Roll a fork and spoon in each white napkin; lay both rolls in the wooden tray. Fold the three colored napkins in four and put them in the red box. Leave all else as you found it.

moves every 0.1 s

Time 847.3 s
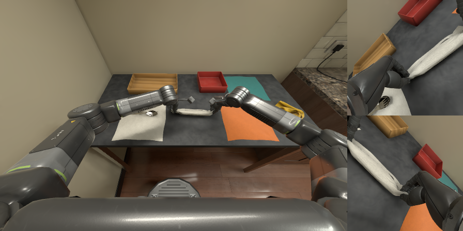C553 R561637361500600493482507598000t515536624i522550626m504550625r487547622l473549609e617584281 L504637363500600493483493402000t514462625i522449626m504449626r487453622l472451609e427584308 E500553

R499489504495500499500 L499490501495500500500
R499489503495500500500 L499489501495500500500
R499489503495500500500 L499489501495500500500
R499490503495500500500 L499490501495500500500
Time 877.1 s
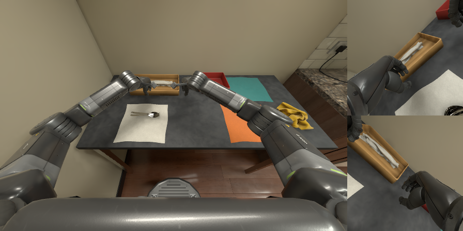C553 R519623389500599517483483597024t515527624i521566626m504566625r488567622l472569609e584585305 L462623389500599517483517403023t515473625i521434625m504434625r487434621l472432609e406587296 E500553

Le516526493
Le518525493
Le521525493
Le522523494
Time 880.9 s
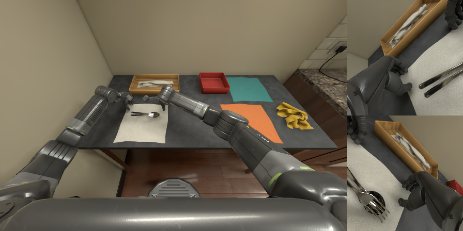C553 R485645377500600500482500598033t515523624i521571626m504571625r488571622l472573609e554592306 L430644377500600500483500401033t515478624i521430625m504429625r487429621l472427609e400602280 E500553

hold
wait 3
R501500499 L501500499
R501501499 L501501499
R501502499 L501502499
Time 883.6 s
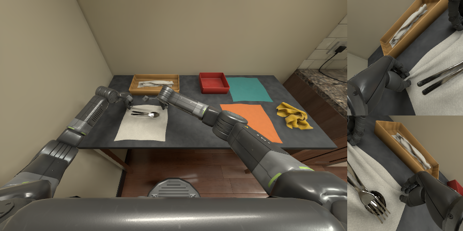C553 R484645377499600500482500598009t514534625i521557626m504557625r488554622l472559609e553592307 L429645378500600500483500401008t515468625i521445626m504444626r487443622l472443609e400602281 E500553

Rt501506500i500494500m500495500r500495500l501495500 L500503499t500491499i500507499m500505500r500505500l500505500
Rt500506500i500494500m500495500r500496500l501495500 Lt500491499i500506499m500505500r500505500l500506500
Rt500507500i500494499m500495500r500496500l500495500 Lm500506500r500505500
Rt500508499i500494498m500495500l500495500 Lt500491499r500505500
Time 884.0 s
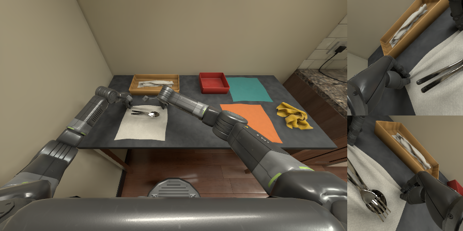C553 R484645377499600500482500598000t515538625i521552626m504552625r488549622l473553609e553592307 L429645378500600500483500401000t515463626i521450626m504449626r487449622l472449610e400602280 E500553

Ri500497499m500498500r500499500 Lt502483494i499508497m500504498
Rt502518494i499490497m500496498 L501503499t503469487i498516493m501507495
Rt503530486i498483493m501493495 Lt505459478i497521489m501510493
Rt505539479i497478489m501490494 Lt505460479m501510494
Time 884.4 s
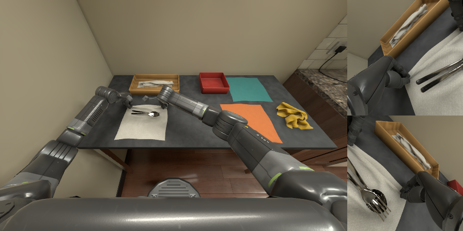C553 R484645377499600500482500598000t514540625i521550626m504549625r488547622l472549609e553592307 L429645378500600500483500401000t514461625i521450626m504451625r487453622l472451609e400602280 E500553

Li498522489
hold
hold
L501503499
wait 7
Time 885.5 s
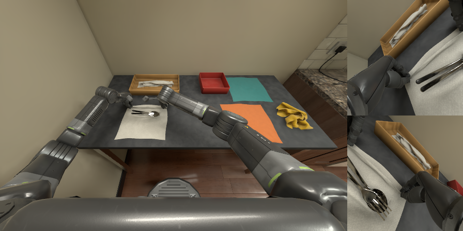C553 R484645377499600500482499598000t514542625i521551626m504550625r488547622l472549609e553592307 L429645378500600500483500401000t515460625i521450626m505451625r487453622l472451609e401602280 E500553

R502504499
L501502499
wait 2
R502501499501500499500 L501500499501500500500
R502499499 L501498498502500500500
R502496498502500500500 L501495498503500500500
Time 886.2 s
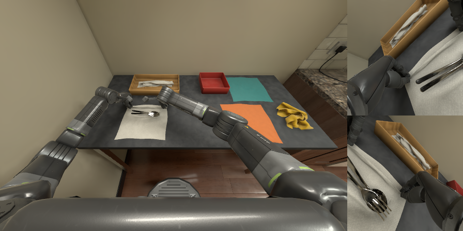C553 R484645377500600501482499598000t515542625i521551626m504550625r488547622l472549609e554592306 L430645378500600501483502401000t515460625i521450626m505451625r487453622l472451609e400602279 E500553

R502493497503500500500 L501493497503500500500
R502491496504500500500 L501490496504500500500
R502490496504500500500 L500490496504500500500
R501489496504500501500 L500490496504500500500
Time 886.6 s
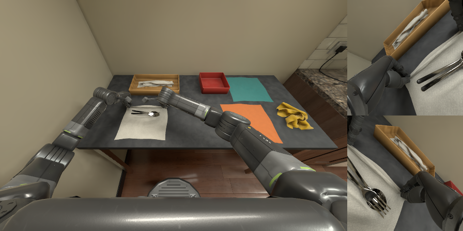C553 R484642376500600506482494598000t514542625i521551626m504550625r488547622l472549609e556593306 L430642377500600506483506402000t515460625i521450626m505451625r487453622l472451609e398603277 E500553

R501489496505500500500 L501490496504500501500
R501489495505500500500 L501490495505500501500
R501490494506500500500 L501490494506500500500
R501490493507500500500 L500491493507500500500
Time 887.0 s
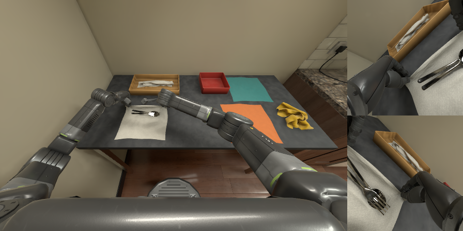C553 R484639375500599512482488598000t514542625i522551626m504550625r488547622l472549609e559593305 L430639375500599512483512402000t515460625i521450626m505451625r487453622l472451609e396603273 E500553

R501490493508500500500 L500491494508500500500
R502491493508500500500 L501492493508500500500
R501492492507500500500 L501493493508500500500
R501493492507500500500 L501493494507500500500
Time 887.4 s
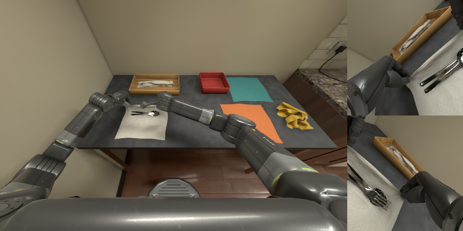C553 R484635372500597524482477596000t514543625i522552626m504550625r488547622l472549609e562595304 L430636373500597524483524404000t515460625i521450626m505451625r487453622l472451609e394604268 E500553

R501493493506500500500 L501494494506500500500
R502494494505500500500 L501494494505500500500
R501495494504500500500 L501495494504500500500
R501497495503500500500 L501496496503500500500
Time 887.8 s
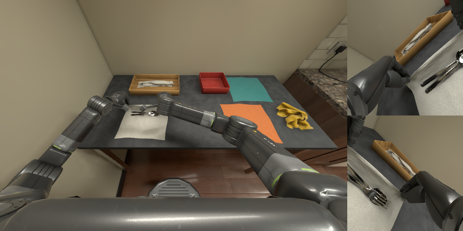C553 R484633371500595530482470594000t514543625i522552626m504550625r488547622l472549609e564596304 L430634372500595530483530406000t515460625i521450626m505451625r487453622l472451609e392605264 E500553

hold
hold
hold
hold
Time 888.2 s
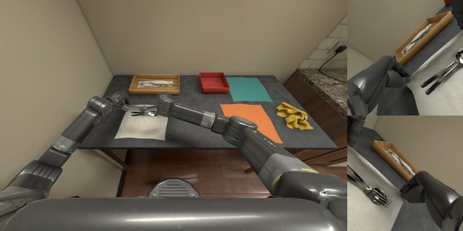C553 R485633370500595531482470594000t514543625i522552626m504550625r488547622l472549609e564597303 L430634372500595531483530406000t515460625i521450626m505451625r487453622l472451609e392606264 E500553

hold
L501499499
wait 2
R501498497502500500500 L501499497502500500500
R501498494503500500500e503500500 L501498494503500500500
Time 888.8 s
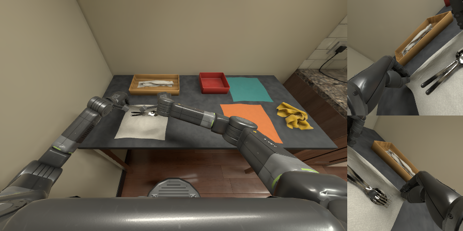C553 R485633370500595532482469593000t514543625i522552626m504550625r488547622l472549609e564597303 L430634372500595531483531406000t515460625i521450626m505451625r487453622l472451609e392606263 E500553

R501498492504500500500 L501498492504500500500
R500497492504500501500 L501498492504500500500
R500498491505500500500 L501499491505500501500
R501499491505500500500 L501498491505500500500
